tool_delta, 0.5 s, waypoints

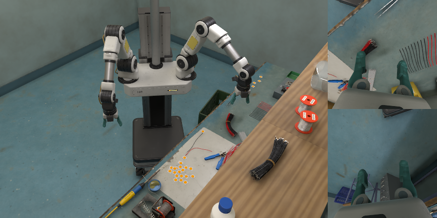R -283 1071 1069, 0 100 0, 100 0 8, 72. L 410 1000 1171, 0 100 0, 100 0 8, 72. Camera 1108, 0 67 74, 100 1 0

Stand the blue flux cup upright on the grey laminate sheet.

R433537501491483559500 L500500500500500500500
